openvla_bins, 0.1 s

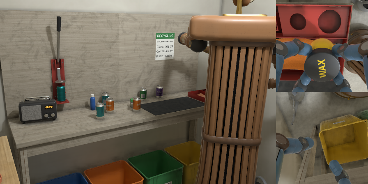R 814 142 2373, -1 97 26, -87 -14 47, 50, tips 0 -35 179, 146 0 158, 0 35 179, -146 0 157. L 746 -71 2559, -2 97 25, 97 8 -23, 58, tips 0 39 178, 39 1 178, 0 -38 178, -38 0 179. Base. Camera 739, 1 -97 -26

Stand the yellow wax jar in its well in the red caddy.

128 128 128 128 128 128 65 128 128 128 128 128 128 128 128 128 128 128 128 144 130 131 128 130 128 57 128 128 128 128 128 128 128 128 128 128 128 128 128 128 128
